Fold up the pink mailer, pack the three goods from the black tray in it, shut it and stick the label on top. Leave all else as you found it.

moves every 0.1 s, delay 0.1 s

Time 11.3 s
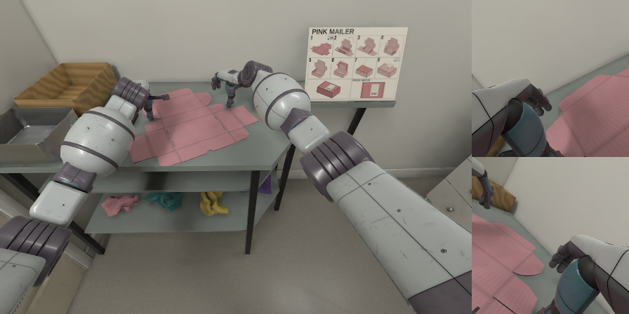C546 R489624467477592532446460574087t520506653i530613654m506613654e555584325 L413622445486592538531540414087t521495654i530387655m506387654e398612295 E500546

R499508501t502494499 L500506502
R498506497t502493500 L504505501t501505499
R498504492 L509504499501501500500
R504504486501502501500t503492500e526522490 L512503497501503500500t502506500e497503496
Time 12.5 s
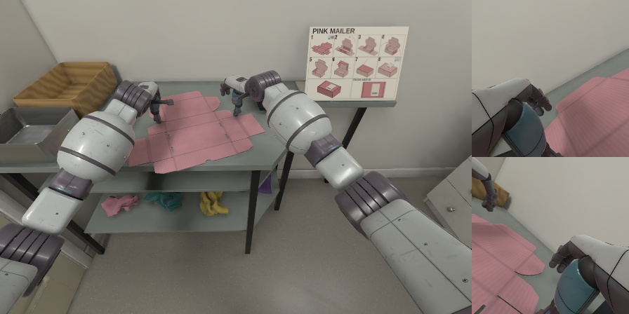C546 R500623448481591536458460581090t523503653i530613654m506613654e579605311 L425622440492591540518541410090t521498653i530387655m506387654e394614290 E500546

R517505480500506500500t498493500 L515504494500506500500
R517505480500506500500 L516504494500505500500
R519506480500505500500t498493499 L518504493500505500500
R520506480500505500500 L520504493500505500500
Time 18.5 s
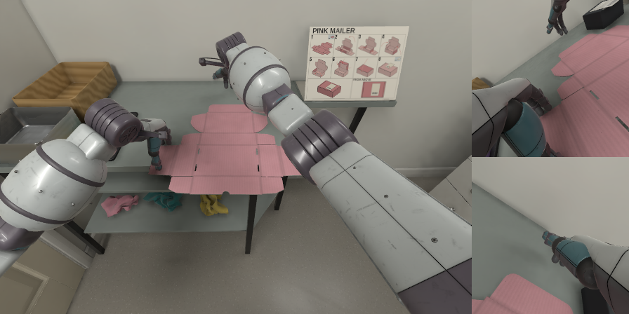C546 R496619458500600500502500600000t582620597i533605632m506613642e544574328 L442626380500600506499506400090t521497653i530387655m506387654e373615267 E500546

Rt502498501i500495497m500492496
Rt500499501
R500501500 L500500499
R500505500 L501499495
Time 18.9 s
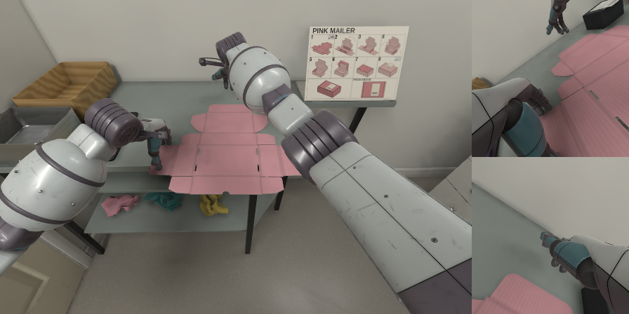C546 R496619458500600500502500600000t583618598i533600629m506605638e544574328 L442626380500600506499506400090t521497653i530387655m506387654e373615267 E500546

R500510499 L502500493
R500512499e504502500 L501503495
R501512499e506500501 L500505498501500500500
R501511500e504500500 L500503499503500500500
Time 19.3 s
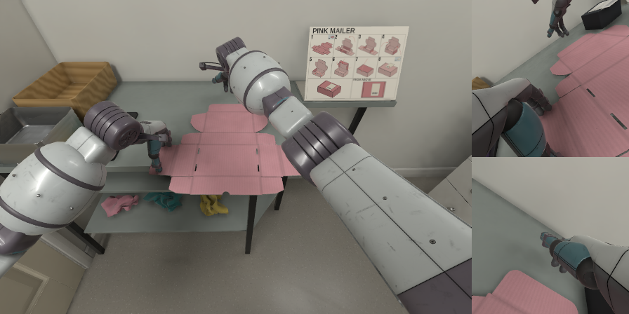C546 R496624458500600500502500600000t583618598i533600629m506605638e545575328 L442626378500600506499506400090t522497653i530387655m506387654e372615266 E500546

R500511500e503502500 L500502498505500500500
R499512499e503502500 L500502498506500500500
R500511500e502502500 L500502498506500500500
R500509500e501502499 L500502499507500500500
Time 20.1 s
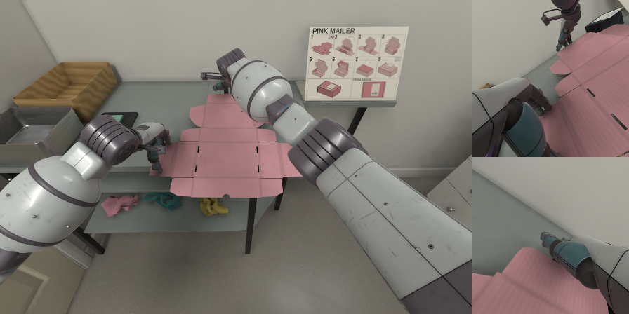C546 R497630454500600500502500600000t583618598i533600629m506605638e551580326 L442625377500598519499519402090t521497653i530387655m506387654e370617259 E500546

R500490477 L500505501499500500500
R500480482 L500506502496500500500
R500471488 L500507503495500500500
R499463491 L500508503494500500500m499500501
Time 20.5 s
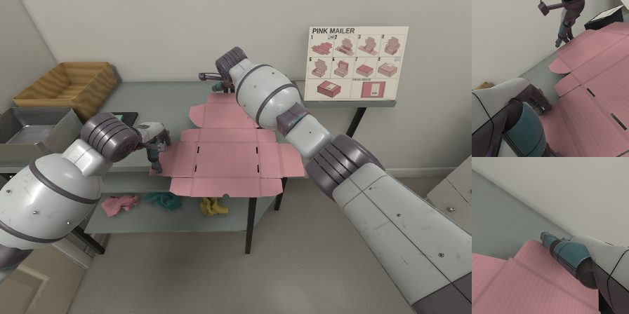C546 R497622446500600501502499600000t583618598i533601629m506605638e560585324 L442626378500599514499514401090t521497653i530387655m506387654e371616262 E500546

R499460488499499500500 L500509502494500500500
R499456483i500500501e514489504 L500509502495500500500
R500454478e516489503 L500510501496500500500
R500454473e515491502 L499510501497500500500
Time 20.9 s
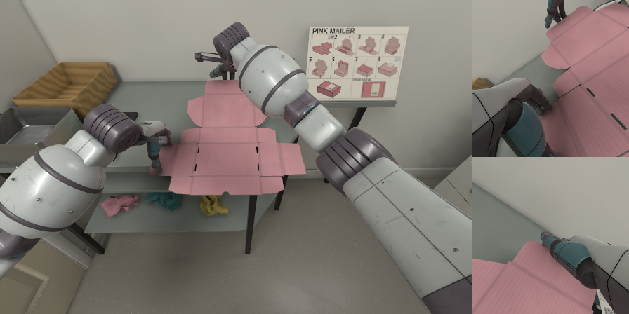C546 R496603438500600501501499600000t583618598i533601630m506605638e566582325 L442626378500600507499507400090t521497653i530387655m506387654e372616265 E500546

R499456469e514494501
R500460465e514496500 L499509500
R499463462i500499499e516494500
R499467459e523487501 Lt501500501
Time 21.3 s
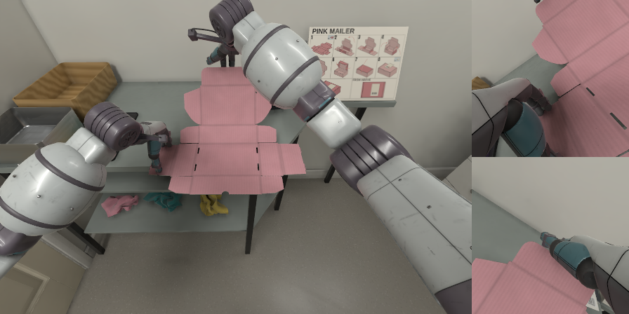C546 R496586423500600501501499600000t583618598i533601630m506605638e573580325 L442627378500600506499506400090t521497653i530387655m506387654e372616266 E500546

R499471455e523488501
R500476452e517496498
R499482450i499499499e512503496
R498487449e510506496 Lt501494500i500504500m500503500
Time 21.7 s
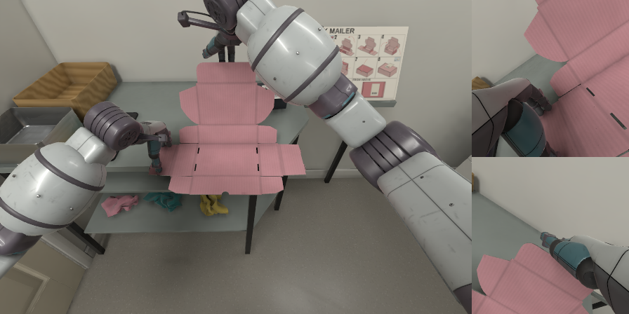C546 R496575402500600502501498600000t583618598i533601630m506605638e581579324 L442627378500600506499506400090t521497654i530387655m506387654e372615266 E500546

R499493448e517499497 Lt501486500i500509500m500505500
R499499448e527486498 Lt501478500i500513501m500508500
R499505448497500500500e533475498 Lt501481500i500508500m500507500
R499513449495500500500i501499500e532473497 Lt501489500i500503500m500503500
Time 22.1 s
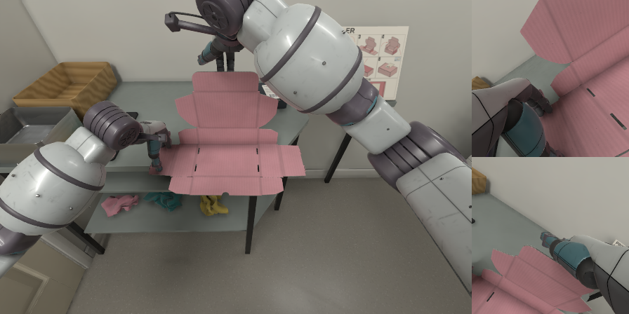C546 R496573379500600501501499600000t583618598i532600629m506605638e592574322 L442626378501600505499505400074t521489654i530394655m506393654e372615266 E500546

R499521453494500500500e529472497 Lt501498500i500499500m500498500
R499531459492500500500e527475496 Lt501502500i500497500m500497500
R499540466490500500500i500500501e524478496 Lt500504500i500496500m500496500
R500547478490500500500e516491495 Lt500505500i500495500
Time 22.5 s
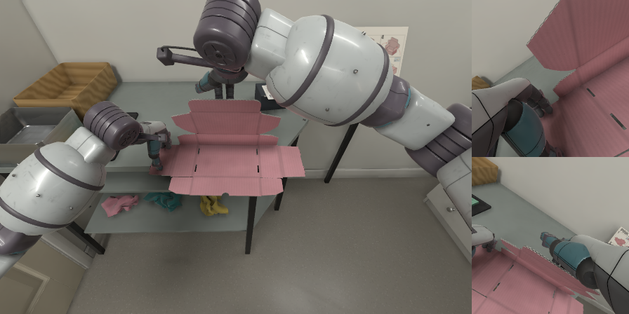C546 R495585360500600492501508600000t583618598i533600629m506605638e604563321 L442626378501600505499505400075t521488654i530395655m506390654e372615266 E500546

R500552489490500501500e509512493 Lt500506500i500495500
R500555502489500501500e503524492 Lt500507500i500495500
R499551510490500500500m501500500e499524494 Lm500498501
R499533509494500500500 Li500496499m500498500
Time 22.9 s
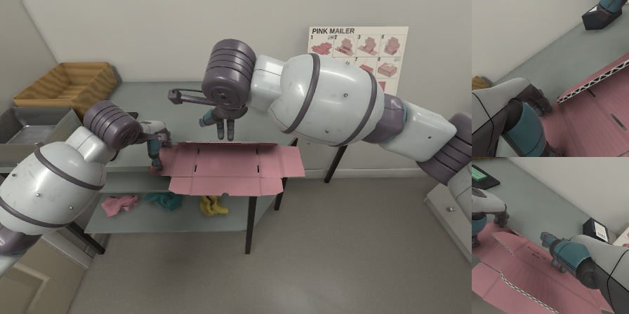C546 R495607358500598478501522598000t583618598i533600630m507605637e606570318 L442626378501600505499505400079t521489654i530390655m506389654e372615266 E500546

R499515505 Lt500507499
R499504503499500501500
R500499500500500501500
R500483494503500500500
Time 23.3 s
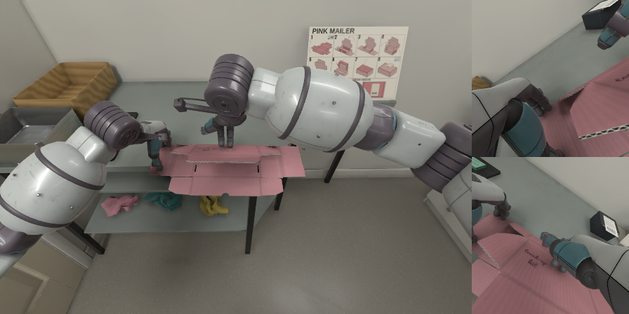C546 R495610359499597476501524597000t583618598i533600630m507605637e606572317 L442626378501600505499505400082t521491653i530388654m506389654e373615266 E500546

R500465490506500500500
R499453494508500500500m499500500e499474507
R499450502508500500500e498471508
R499451515508500500500e496472508
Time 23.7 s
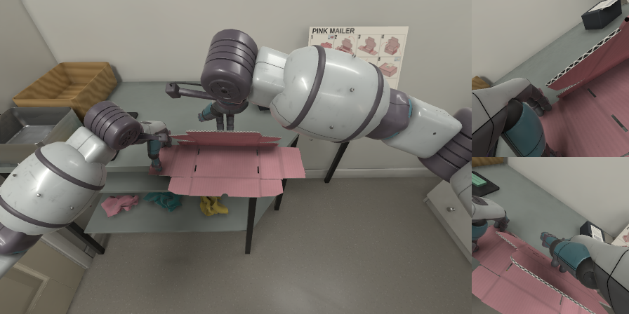C546 R495592357499599487501513599000t583618598i533600630m507606638e606563320 L442626378500600505499505400085t521493653i530388654m506389654e372615266 E500546

R500456527508500499500e495474507
R500465538507500499500e495477506
R499473545505500500500e493482506
R500483550503500500500e493489505
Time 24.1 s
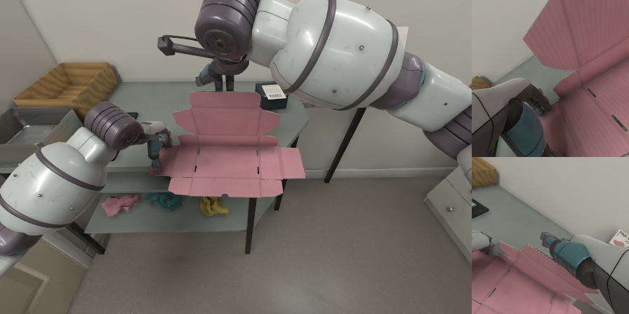C546 R496576372500600497501503600000t583618598i533600630m506606638e604553323 L442627378500600505499505400085t521494653i530388654m506389654e373615266 E500546

R501488553503500500500e491491505
R503489553e490491505
R508485549e493489504
R517476540e500485501
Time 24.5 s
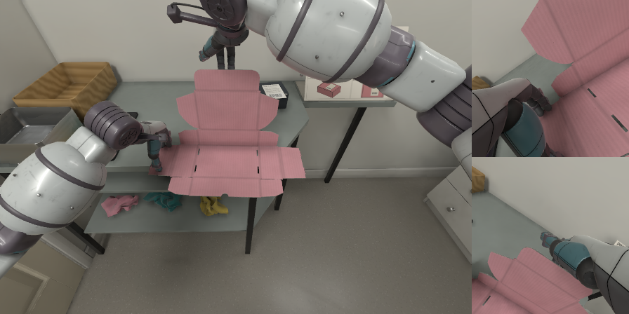C546 R498569394501600499501501600000t583618598i533600630m506606638e599548325 L442626378500600505499505400085t521494653i530388654m506389654e373615266 E500546

R521472529e507485498
R515481515
R505495505
hold
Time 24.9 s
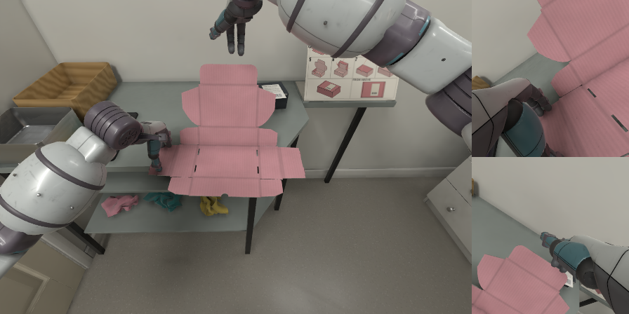C546 R504561401500600500501500600000t583618598i533600630m506606638e600544325 L442627378500600505499505400085t521494653i530388654m506388654e372615266 E500546

hold
hold
hold
R499502502
hold
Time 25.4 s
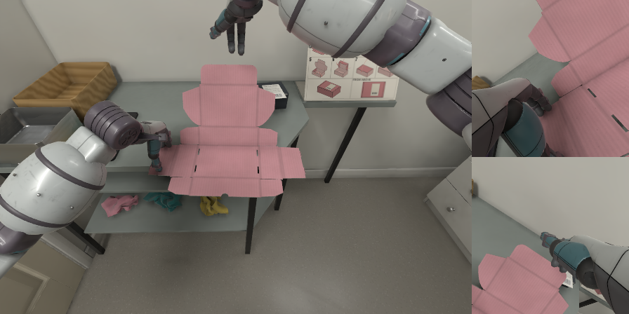C546 R504561401500600500501500600000t583618598i533600630m506606638e601544325 L442627378500600505499505400085t521494653i530388654m506389654e373615266 E500546

R499502502
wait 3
Rt505495502i500504501
Rt522464518i499516506m500509502
Rt515421538i498539507m500527502
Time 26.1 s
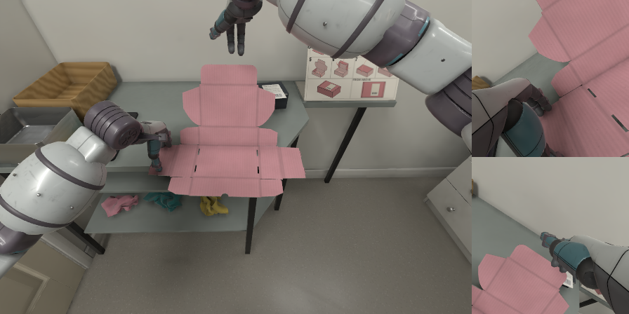C546 R503561402500600500501500600000t586615600i533603631m506606638e600544325 L442627378500600505499505400085t521494653i530388654m506389654e373615266 E500546

Rt479385542i497550499m500537499
Rt428379519m500534495
Rt424413497i499518494m499529492
Rt450454485i500508497
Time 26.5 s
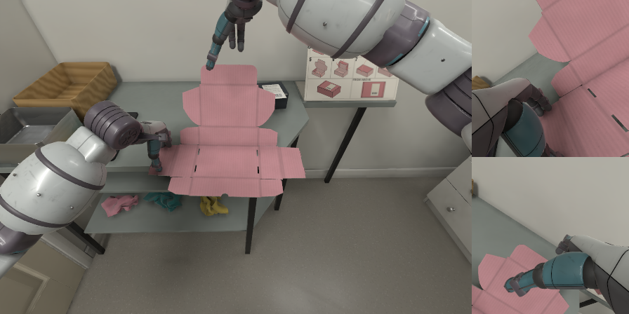C546 R503561402500600500501500600119t555485646i530654633m506646637e600544325 L442627378501600505499505400085t521494653i530388654m506389654e373615266 E500546

Rt480482487m500510496
Rt494494494m500503498
Rt500498496
R500501500t499501498i500499501m500499501 L500508500t501495501i500506501m500506501
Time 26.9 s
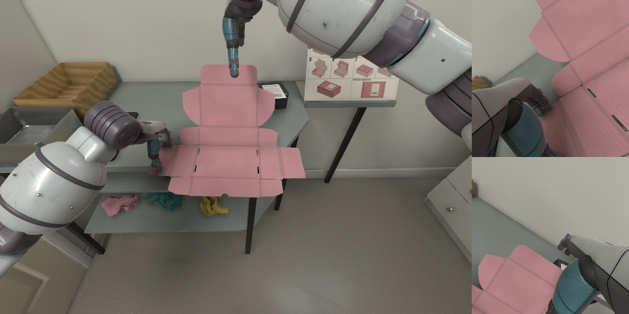C546 R503561402500600500501500600119t522456632i530660631m506660632e600544325 L442627378500600505499505400085t521494653i530388654m506389654e373615266 E500546

R504498483500495500500t499505503i500495505m500495505 L500498498t501486500i500512500m500509500
R510495463501488499500t498508507i500492508m500492508 L501485494503500500500t502474499i500518500m500513500
R514494454502483498500t499510509i500489509m500490509e536503483 L507478478509500500500t502466495i500522498m500513498
R515496454501481498500t500511508i500489509m500489509e537502481 L513481458515501500500t502470494i500521497m500514498
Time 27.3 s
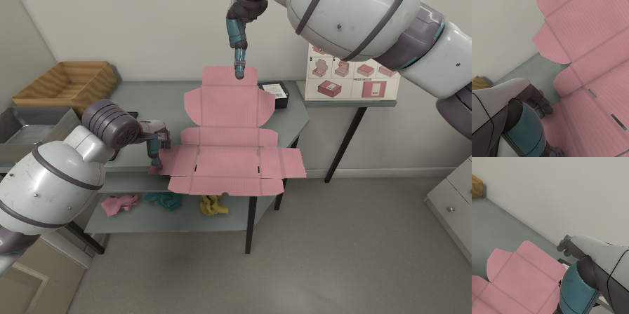C546 R506560391501600502489499599119t521461635i530654637m506654638e611545319 L443622375501600508499508400054t522476653i530403655m506399654e371615263 E500546

R511500463500483498500t500511508i500489509m500489509 L516490455516501500500t499509501i500499500m500499501
R505502482i500489508m500489508 L509496475510501500500t498517504i500494502m500498502
R500503498499497500500t500505503i500488507m500489507 Li500492502m500500502
R499503504t500503502i500489507m500488507 Lm500504500
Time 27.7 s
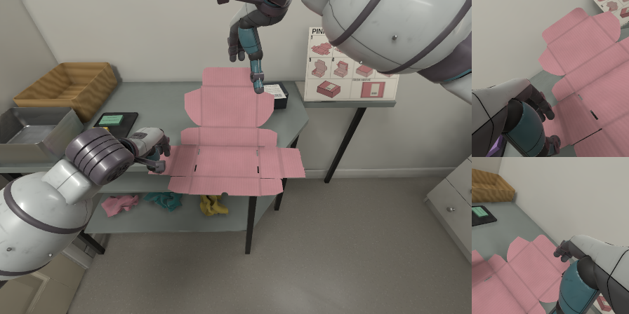C546 R510559380503600504471497596119t521474645i530640648m506641649e618546316 L447618363501597526498526403047t521474653i530408655m506403654e366617253 E500546

Rt500503502i500489506m500488505
Rt500504503i500489504m500489503
Rt500507504i500489502m500489501 L501499498
R501502496500497499500t500509504i500491500m500489500 L504500493503500500500
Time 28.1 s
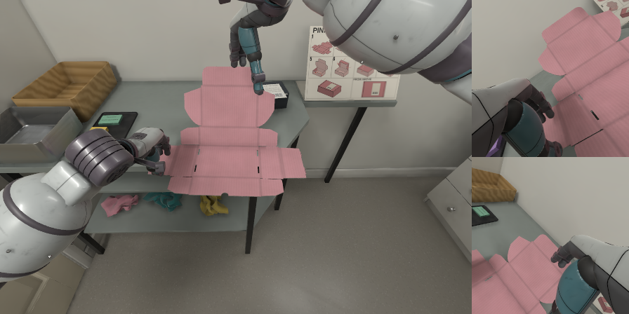C546 R510560380503600503470498595119t521478648i530625655m506626655e618546315 L447618363501597525498525403049t521477653i530408655m506407654e367617252 E500546

R504507488501490498500t500510504i500491500m500489500 L514501478510500500500
R508510480501484498500t500511503i500496500m500496500 L524501464517500500500
R510511477501481497500t500510502i500495500m500496500 L530501458520500500500
R510512480501481497500t500509501i500497500 L531503461520500500500
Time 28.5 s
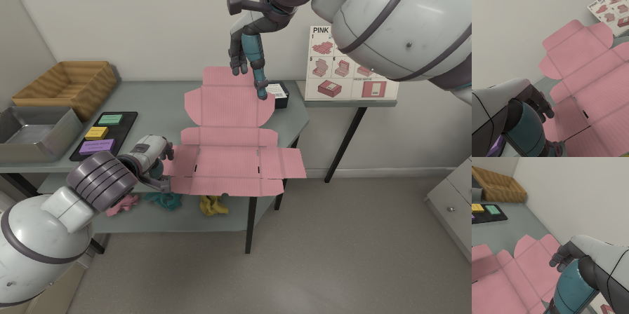C546 R512563374505600505454498589105t521491653i530616655m506615655e625549310 L454618353501591542498542409049t521477653i530408655m506407654e369625237 E500546

R508517486501482497500 L532508467519501500500e521527452
R506521492500482497500t500504500 L533512474519501499500e526527452
R506522495500482497500t500504500 L535515479519500499500e534529452
R506523496500482497500t500504500 L535517484518500500500e538527455
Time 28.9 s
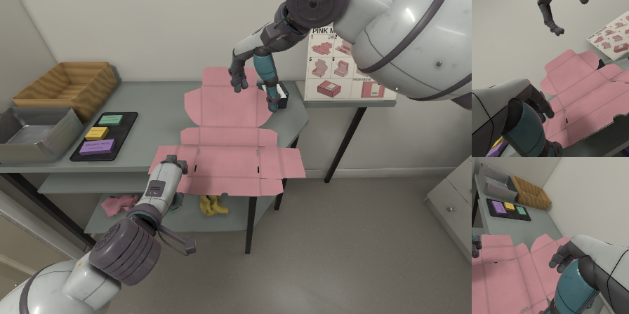C546 R515570368508599509431499573094t521499653i530613655m506613655e631554305 L468621340502576566498566425049t521477653i530408655m506407654e380637217 E500546

R507525498500482497500t500501500i500499500 L532517490517500500500e538523461
R506529501500482498500t500507501i500495501m500497500 L526516495514500500500e531517471
R505532505501482498500t500501500i500501500m499500500 L514511498e517509485
R505534507501482497500t500504500i500498500m500499500 L504504500502501500500
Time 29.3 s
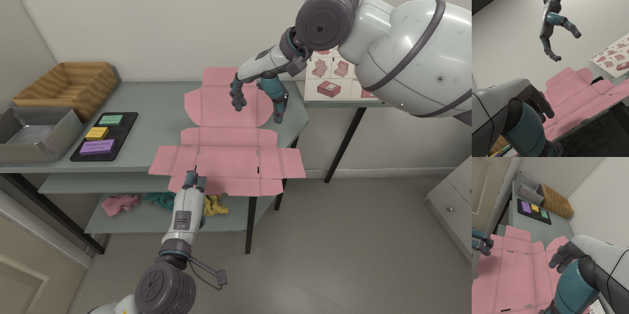C546 R518582368509599512414502551087t521504654i530610655m506612655e634560302 L480627337502559580498580441049t521477653i530408655m506407654e392644205 E500546

R504537508500482497500t500498499i500503499m500502500 L500501501
R504540510500482497500m500501500e497514499
R504545512500482497500i500502500e495514500
R504547514500484497500
